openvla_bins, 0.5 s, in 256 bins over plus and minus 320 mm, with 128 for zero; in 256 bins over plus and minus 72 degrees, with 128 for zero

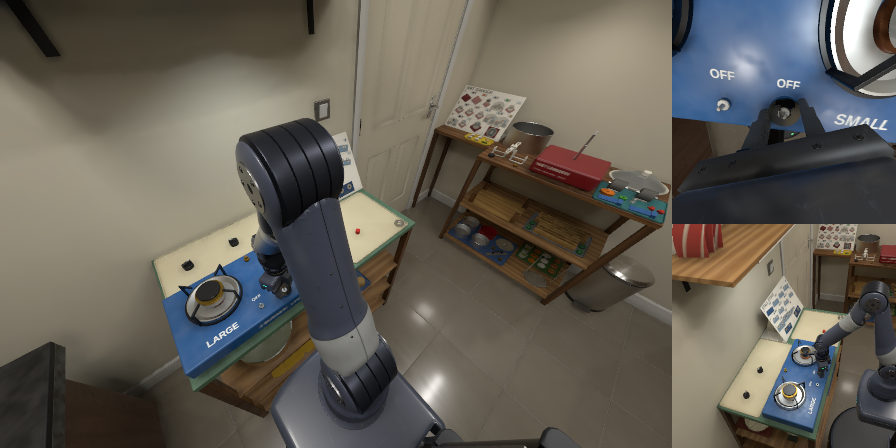R -165 204 709, 0 70 71, 41 -64 64, 42. Base. Camera 729, 0 -71 -71

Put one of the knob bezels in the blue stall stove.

128 128 128 128 128 128 122 128 128 128
